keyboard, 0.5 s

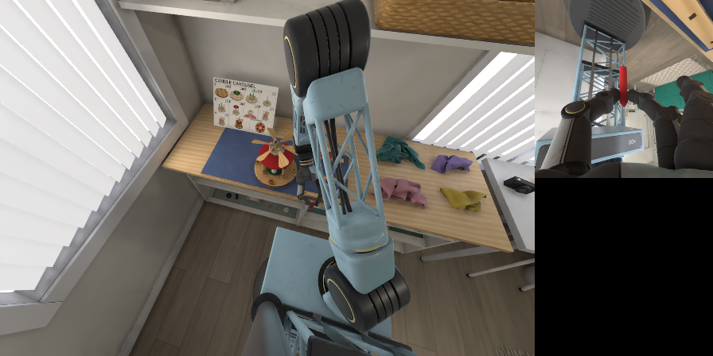R 210 765 321, 21 69 -69, 97 -4 25, 8, tips 0 -17 176, 30 95 176, 0 14 178, -30 95 176. Base. Camera 900, 0 86 51, 100 0 0

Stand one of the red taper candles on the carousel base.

> a78 f8 s26 q46 x8
